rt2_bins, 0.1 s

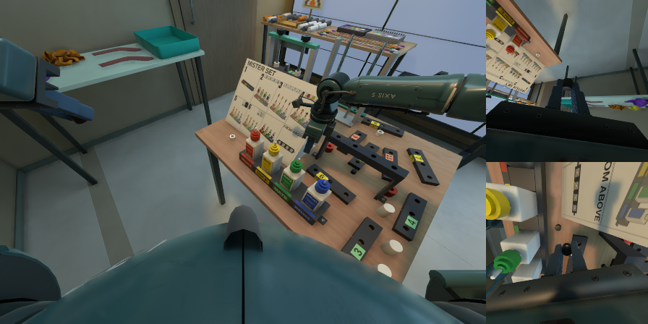R 517 -226 136, 0 0 -100, 84 -54 0, 17. L 331 259 399, 60 1 -80, -1 100 1, 17. Base. Head 0 50. Camera 106 0 547, 64 0 -77, 0 -100 0

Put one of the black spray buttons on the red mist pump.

0 134 145 135 128 128 163 255 128 128 128 128 128 128 255 128 128 128 128 128
